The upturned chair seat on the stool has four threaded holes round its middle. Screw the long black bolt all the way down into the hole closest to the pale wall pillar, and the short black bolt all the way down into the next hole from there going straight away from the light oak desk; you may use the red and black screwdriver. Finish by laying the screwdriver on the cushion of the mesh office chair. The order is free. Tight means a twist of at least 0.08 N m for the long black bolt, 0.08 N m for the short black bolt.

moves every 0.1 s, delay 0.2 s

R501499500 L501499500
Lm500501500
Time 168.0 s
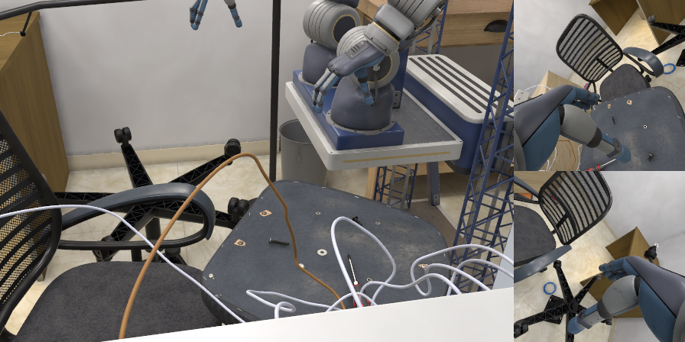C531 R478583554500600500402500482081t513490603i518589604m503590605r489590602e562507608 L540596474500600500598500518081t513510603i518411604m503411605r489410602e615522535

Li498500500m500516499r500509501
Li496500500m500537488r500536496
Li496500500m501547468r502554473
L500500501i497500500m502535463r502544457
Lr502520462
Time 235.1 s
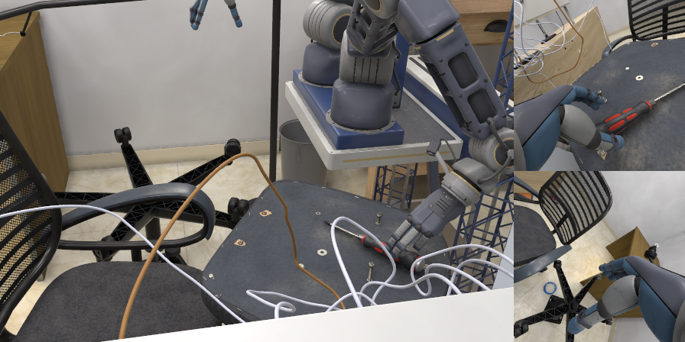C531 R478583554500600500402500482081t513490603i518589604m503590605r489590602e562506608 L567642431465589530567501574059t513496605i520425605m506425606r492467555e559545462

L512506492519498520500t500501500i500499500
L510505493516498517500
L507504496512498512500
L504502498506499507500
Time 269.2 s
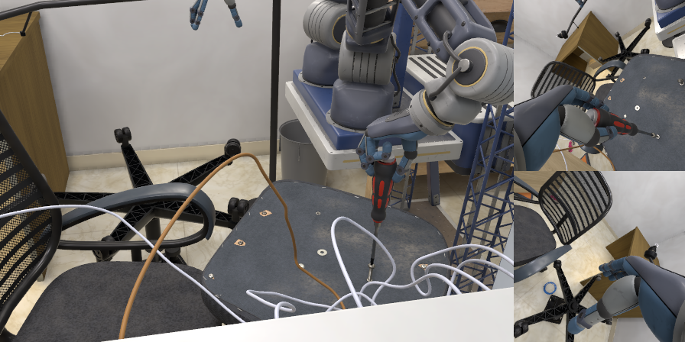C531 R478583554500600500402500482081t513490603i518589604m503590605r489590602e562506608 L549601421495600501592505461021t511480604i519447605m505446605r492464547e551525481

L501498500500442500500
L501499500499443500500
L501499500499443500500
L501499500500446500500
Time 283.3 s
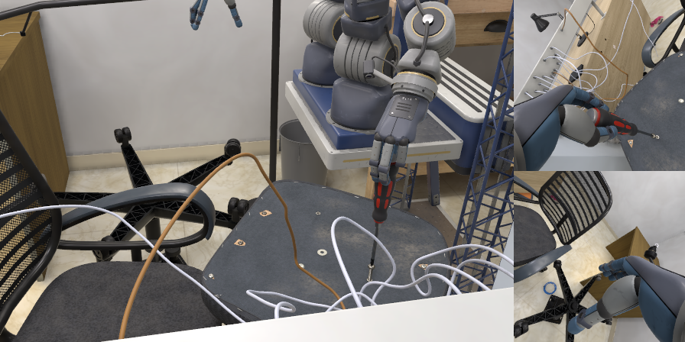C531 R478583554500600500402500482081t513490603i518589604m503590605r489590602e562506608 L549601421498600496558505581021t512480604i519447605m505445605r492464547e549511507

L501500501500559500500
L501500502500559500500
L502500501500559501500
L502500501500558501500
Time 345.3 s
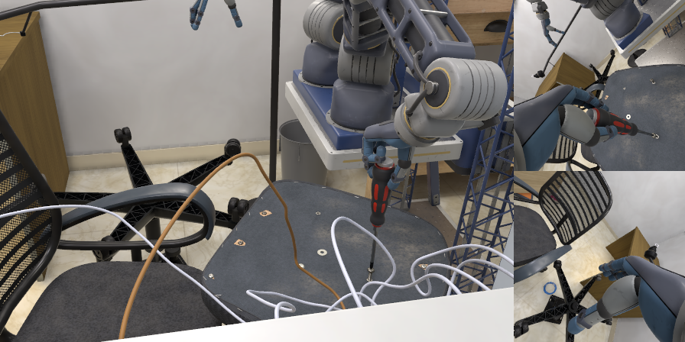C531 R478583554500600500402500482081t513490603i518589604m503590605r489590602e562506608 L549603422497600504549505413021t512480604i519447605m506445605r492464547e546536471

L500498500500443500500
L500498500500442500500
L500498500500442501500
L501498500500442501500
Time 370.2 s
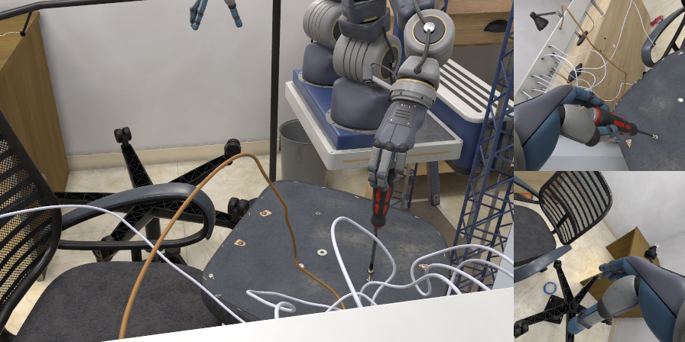C531 R478583554500600500402500482081t513490603i518589604m503590605r489590602e562506608 L549604421498600495558505582021t513480604i521447605m506445605r492464547e545513505

L501500501500559500500
L502500502500559500500
L502500502501558500500
L502500501501558500500
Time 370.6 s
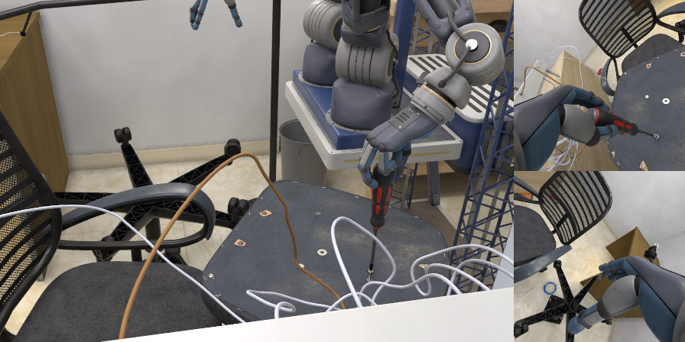C531 R478583554500600500402500482081t513490603i518589604m503590605r489590602e562506608 L549604421496600498600504509021t513480604i521447605m506445605r492464547e547522487

L502500501500558501500
L502500501500557501500
L501500501501553500500
L500499500501534500500
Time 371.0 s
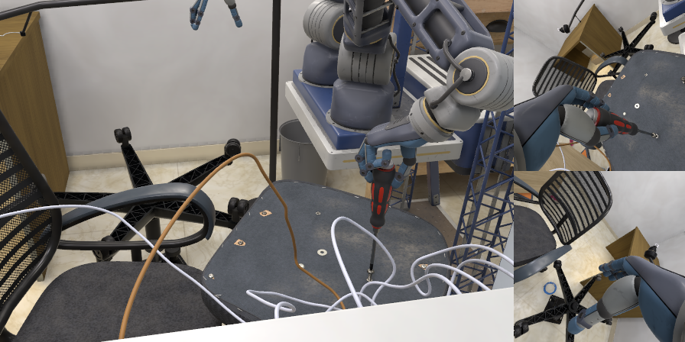C531 R478583554500600500402500482081t513490603i518589604m503590605r489590602e562506608 L549604422496600502571504430021t513480604i521447605m506445605r492464547e547533474

L500498500500508500500
L500498501499477500500
L500498501499454500500
L501498501500444500500
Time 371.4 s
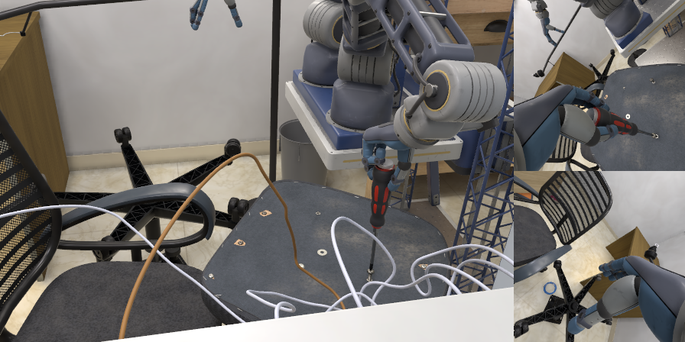C531 R478583554500600500402500482081t513490603i518589604m503590605r489590602e562506608 L549604422497600503560504420021t513480604i521447605m506445605r492464547e546535472

L500498500500442501500
L500498500500442501500e504472534
L500498500500442500500
L500498500500442500500
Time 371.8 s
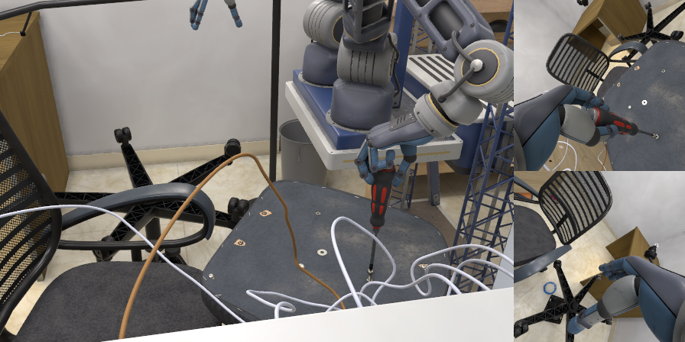C531 R478583554500600500402500482081t513490603i518589604m503590605r489590602e562506608 L549604421495600499600505492021t513480604i521447605m506445605r492464547e548525483

L500498500500442500500
L501499500500442500500
L502499500499447500500
L502500500499467500500
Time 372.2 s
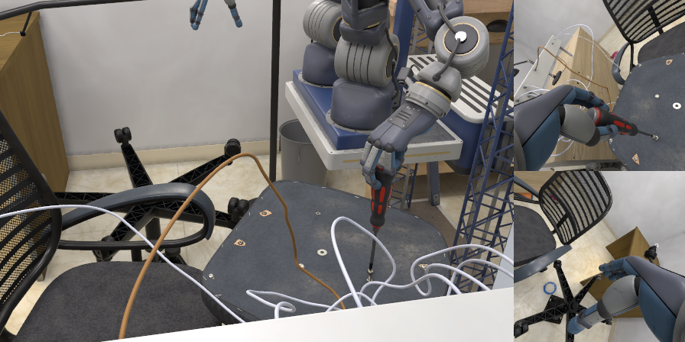C531 R478583554500600500402500482081t513490603i518589604m503590605r489590602e562506608 L548604421497600496569505572021t513480604i521447605m506445605r492464547e546514502

L502501500500492499500
L501500499500522499500
L500500500500546500500
L501500501500557500500
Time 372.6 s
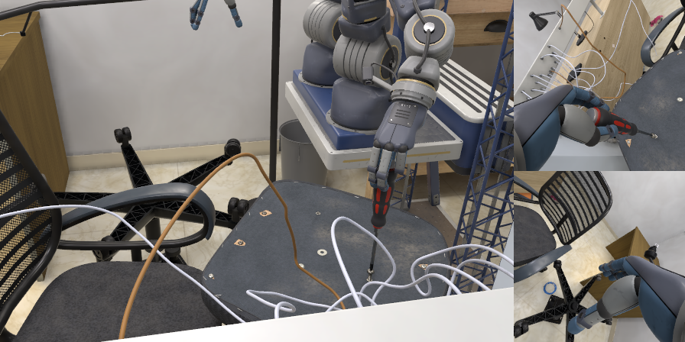C531 R478583554500600500402500482081t513490603i518589604m503590605r489590602e562506608 L549604421498600496558505582021t513480604i521447605m506445605r492464547e545513505

L501500501500559500500
L501500501500559500500
L502500501500559501500
L502500502500558501500
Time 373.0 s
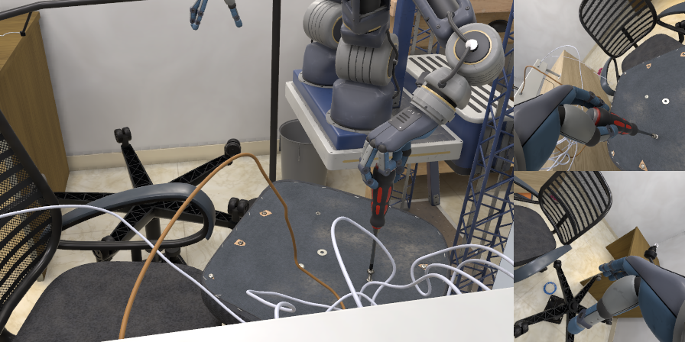C531 R478583554500600500402500482081t513490603i518589604m503590605r489590602e562506608 L549604421496600498599504509021t513480604i521447605m506445605r492464547e547522487

L502500501500558500500
L501500501500558500500
L501500501501553500500
L501500500501533500500
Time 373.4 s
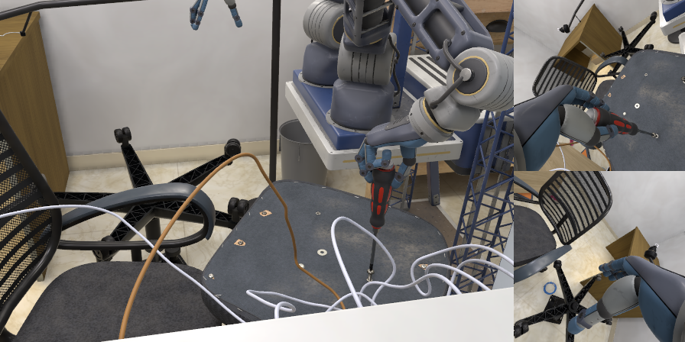C531 R478583554500600500402500482081t513490603i518589604m503590605r489590602e562506608 L549604422496600502571504429021t513480604i521447605m506445605r492464547e547533474

L501500500500512500500
hold
hold
L500499501
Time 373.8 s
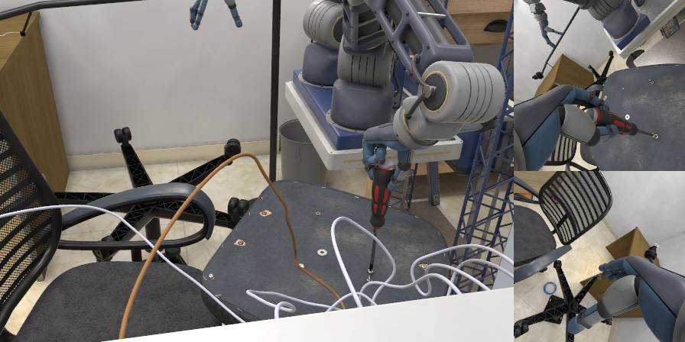C531 R478583554500600500402500482081t513490603i518589604m503590605r489590602e562506608 L549604422497600504547505412021t513480604i521447605m506445605r492464547e545536471

L500498501500496500500
L500498500500476500500
L500498500500454500500
L501498501500444500500
L500498501500442500500
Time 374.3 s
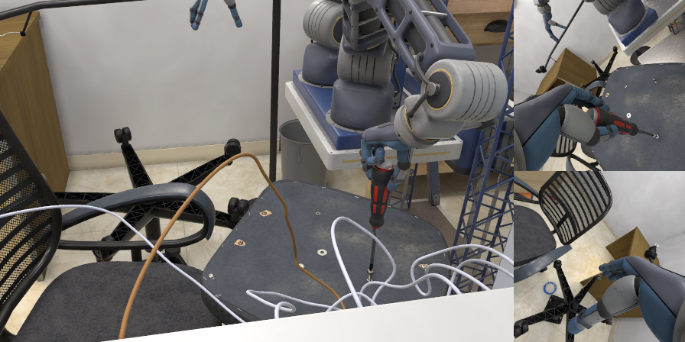C531 R478583554500600500402500482081t513490603i518589604m503590605r489590602e562506608 L549604421497600503567504426021t513480604i521447605m506445605r492464547e547533474

L500498500499442501500e503471534
L500498500499442501500
L500498500500442500500
L501499500500443500500
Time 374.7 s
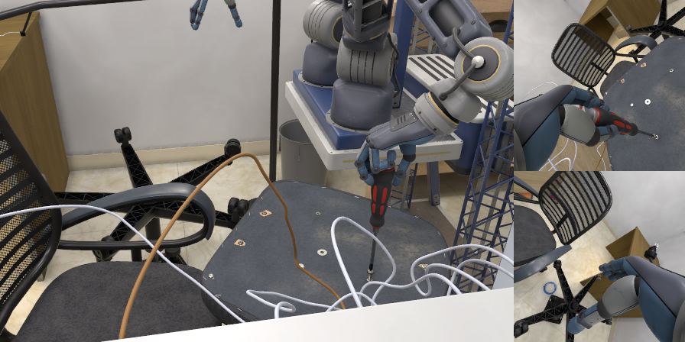C531 R478583554500600500402500482081t513490603i518589604m503590605r489590602e562506608 L549604421495600498600505504021t513480604i521447605m506445605r492464547e547521488

L501499499500443500500
L502499500500446500500
L502499500500466500500
L501500500499492499500
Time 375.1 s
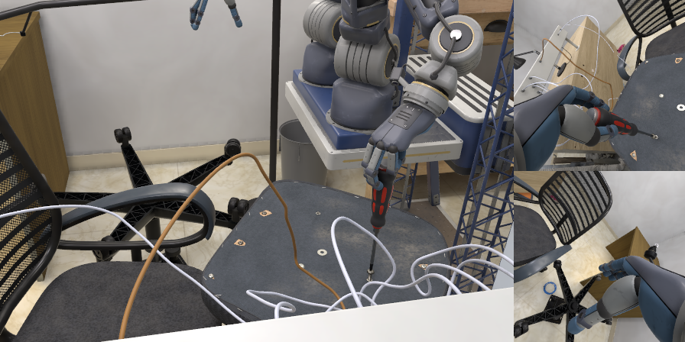C531 R478583554500600500402500482081t513490603i518589604m503590605r489590602e562506608 L549604421497600496562505578021t513480604i521447605m506445605r492464547e545513506

L501500499499523499500
L500500500500547500500
L501500501500557500500
L501500502500559500500
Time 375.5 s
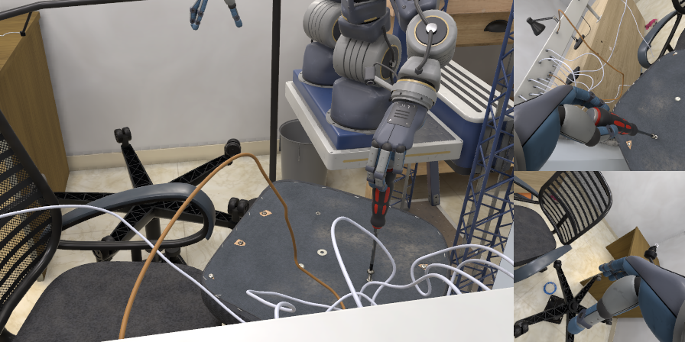C531 R478583554500600500402500482081t513490603i518589604m503590605r489590602e562506608 L549604421498600495565505576021t513480604i521447605m506445605r492464547e545515501

L501500502500559500500
L502500501500558500500
L502500501501558500500
L502500501501558500500
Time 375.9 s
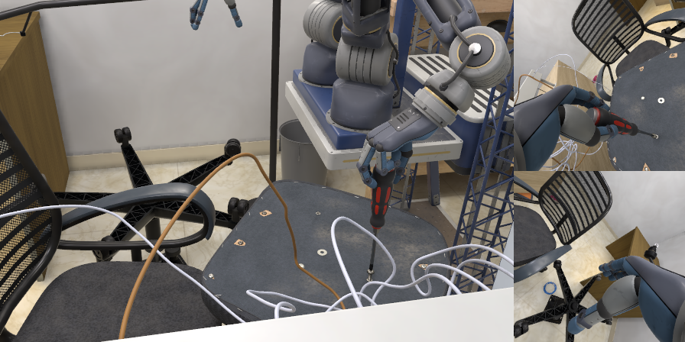C531 R478583554500600500402500482081t513490603i518589604m503590605r489590602e562506608 L549604421496600498600504498021t513480604i521447605m506445605r492464547e547525483

L502500501500558500500
L501500501500553501500
L501499500501533500500
L501498500500508500500
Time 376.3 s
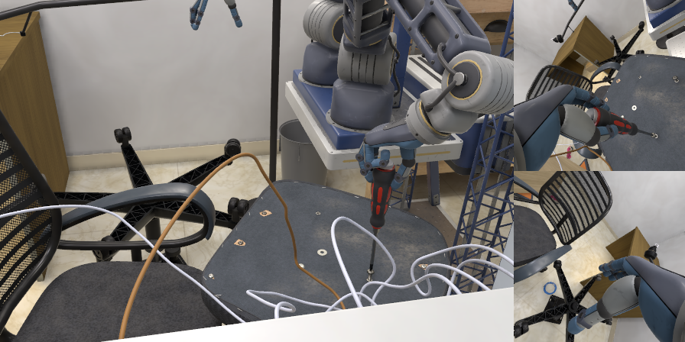C531 R478583554500600500402500482081t513490603i518589604m503590605r489590602e562506608 L549604422497600502563504423021t513480604i521447605m506445605r492464547e546535472

L500498501500478500500
L500498501500454500500
L500498500500443500500
L500498500499441501500e507473529
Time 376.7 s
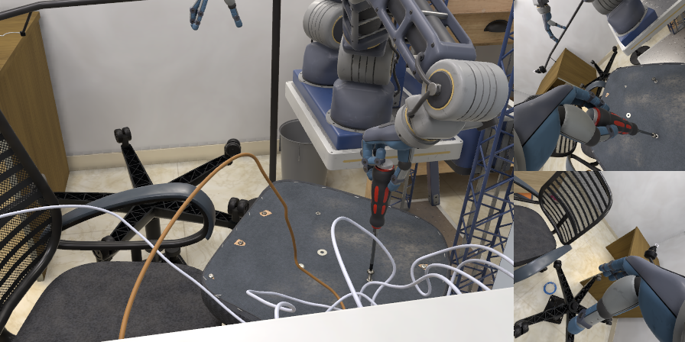C531 R478583554500600500402500482081t513490603i518589604m503590605r489590602e562506608 L549604422497600503567504426021t513480604i521447605m506445605r492464547e546533474

L500498500499442501500
L500498500500443500500
L500498500500443500500
L501498500500442500500
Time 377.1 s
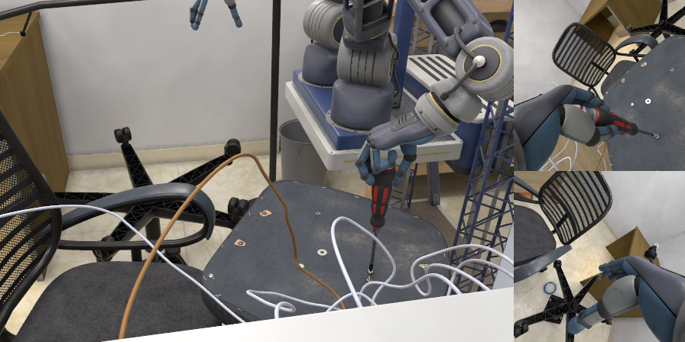C531 R478583554500600500402500482081t513490603i518589604m503590605r489590602e562506608 L549604421495600498600505504021t513480604i521447605m506445605r492464547e547522488

L501499500500442500500
L501499500500446500500i498505499
L502500500499466500500
L502500500499492500500
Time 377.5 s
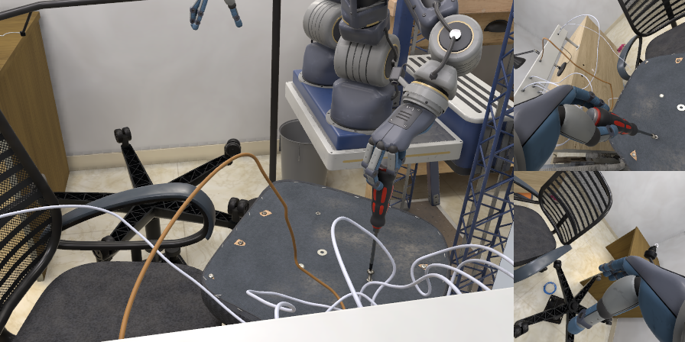C531 R478583554500600500402500482081t513490603i518589604m503590605r489590602e562506608 L549604421498600496562505578021t513480604i521447605m506445605r492464547e545513506

L501500500500523499500
L500500500500547499500
L501500500500557500500
L501500501500559500500
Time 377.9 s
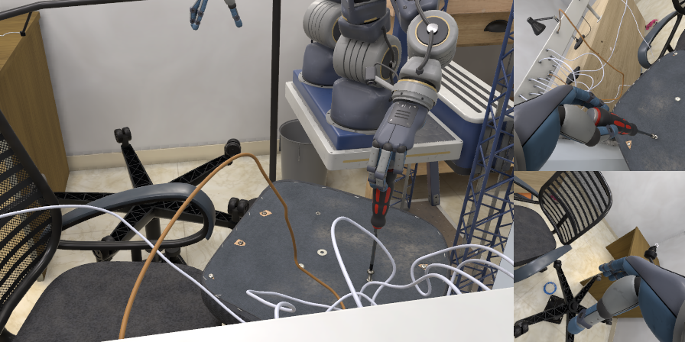C531 R478583554500600500402500482081t513490603i518589604m503590605r489590602e562506608 L549604421498600496565505576021t513480604i520447605m506445605r492464547e545515501

L501500502500559500500
L502500502500558501500
L502500501501558500500
L502500501501558500500
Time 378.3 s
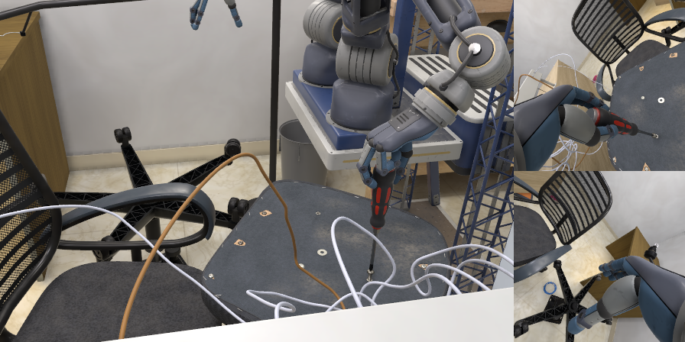C531 R478583554500600500402500482081t513490603i518589604m503590605r489590602e562506608 L549604421496600498600504498021t513480604i520447605m506445605r492464547e547525483

L501500501500558500500
L501500501500553500500
L501500500500533500500
L501500500500512500500
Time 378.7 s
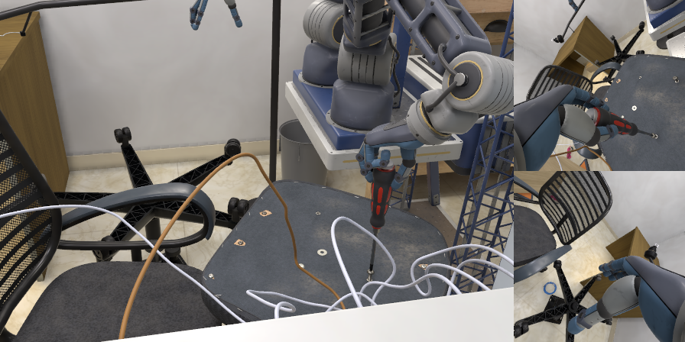C531 R478583554500600500402500482081t513490603i518589604m503590605r489590602e562506608 L549604422497600502563504423021t513480604i520447605m506445605r492464547e546535472

hold
Lt499478493m499515494
hold
L500499501
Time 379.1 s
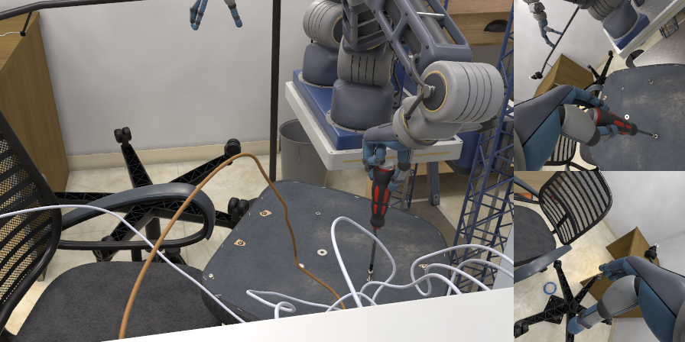C531 R478583554500600500402500482081t513490603i518589604m503590605r489590602e562506608 L549604422497600503547504412021t513480604i520447605m506445605r492464547e545536471

L500498501500496501500
L500498500500476501500
L501498500500454500500
L501498501500444500500
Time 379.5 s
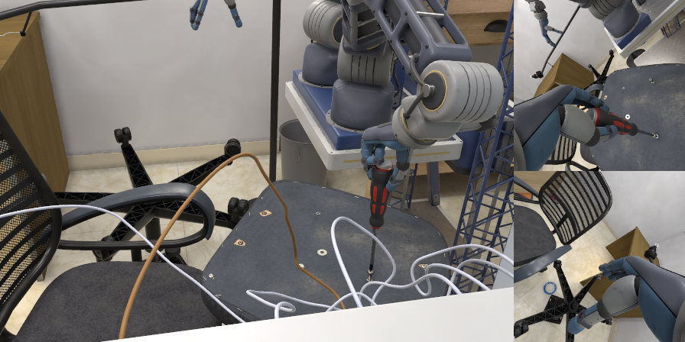C531 R478583554500600500402500482081t513490603i518589604m503590605r489590602e562506608 L549604422496600503553505415021t512479604i520447605m506444605r492464547e546535472

L500498501500442500500e506473528
L500498500500442500500t502478493m498516493
L500498500500442500500
L500498500499442500500
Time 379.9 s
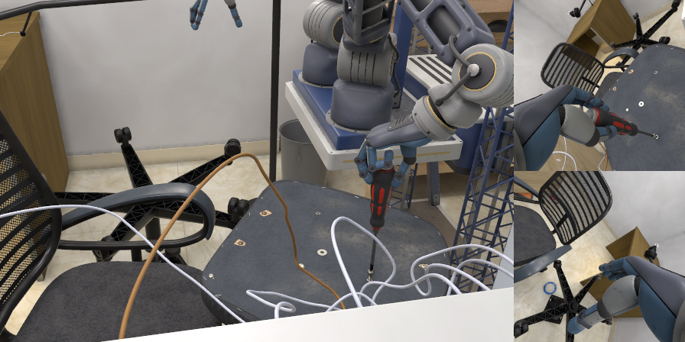C531 R478583554500600500402500482081t513490603i518589604m503590605r489590602e562506608 L549604421495600500598505482021t511479604i520447605m506444606r492464547e547525483

L501498500499443500500
L501499499500443500500
L502499499500446500500
L502500500500466500500
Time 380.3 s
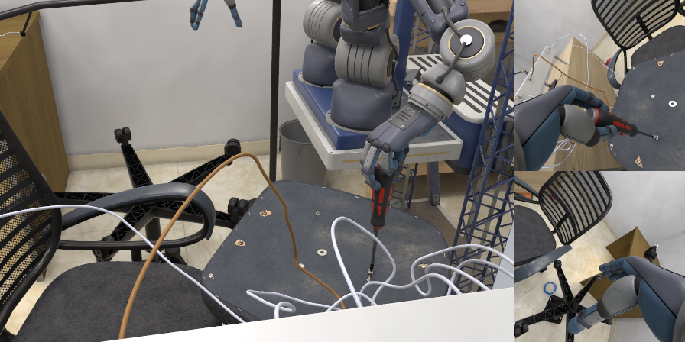C531 R478583554500600500402500482081t513490603i518589604m503590605r489590602e562506608 L549604421497600496577505564021t512479604i520447605m504445605r492464547e545514502

L501501501500492499500
L501500500500523499500
L500500500499547499500
L501500500500557500500
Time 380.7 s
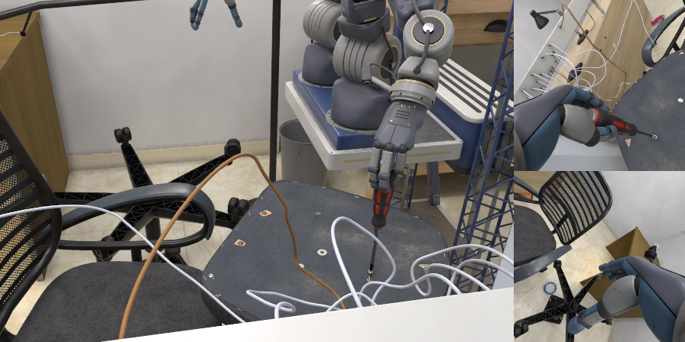C531 R478583554500600500402500482081t513490603i518589604m503590605r489590602e562506608 L549604421498600496551505586021t512479604i520447605m504445605r492464547e545513505

L501500501500558500500
L502500502500559500500
L502500502501559500500
L502500501501558500500
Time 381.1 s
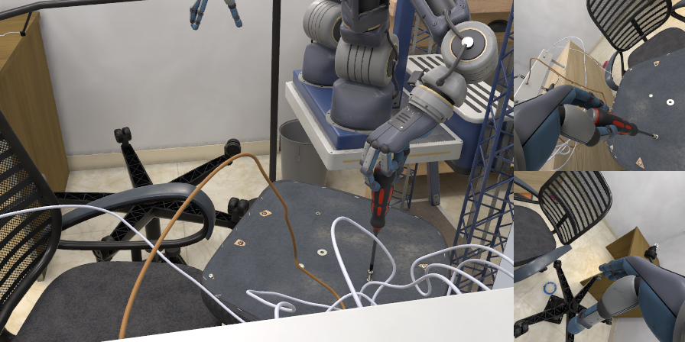C531 R478583554500600500402500482081t513490603i518589604m503590605r489590602e562506608 L548604421496600497598504520021t513479604i520447605m504445605r492464547e547522487

L502500501501558500500
L502500501500558500500
L501500501500553501500
L501499500500533500500
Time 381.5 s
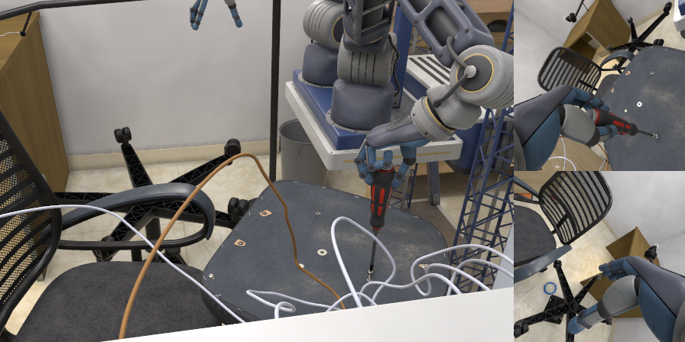C531 R478583554500600500402500482081t513490603i518589604m503590605r489590602e562506608 L549604422496600502578504437021t513479604i520447605m504445605r492464547e546534473

L500498500500508500500
L500498501500478500500
L500498501500454500500
L500498500500443500500
